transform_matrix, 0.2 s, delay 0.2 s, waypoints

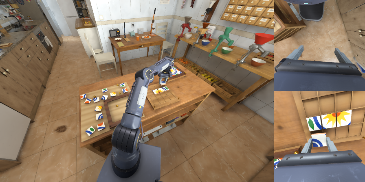R -128 -785 73, 0 1 -100, 88 47 1, 48. L 404 183 324, 0 0 -100, 0 100 0, 110. Base. Head -79 47. Camera -15 -80 666, 13 -67 -73, -98 -20 0
right matrix: -0.474 0.881 0.002 -0.128 0.881 0.474 0.007 -0.785 0.005 0.005 -1.000 0.073; gripper: 0.048
left matrix: -1.000 0.000 -0.002 0.404 0.000 1.000 0.000 0.183 0.002 0.000 -1.000 0.324; gripper: 0.110
base: 0.000 0.000 0.000
head: -1.373 0.820

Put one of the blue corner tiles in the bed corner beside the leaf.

right matrix: -0.534 0.845 0.004 -0.136 0.845 0.534 0.000 -0.788 -0.002 0.003 -1.000 0.059; gripper: 0.039
left matrix: -1.000 0.000 -0.001 0.406 0.000 1.000 0.000 0.184 0.001 0.000 -1.000 0.323
base: 0.000 0.001 0.001
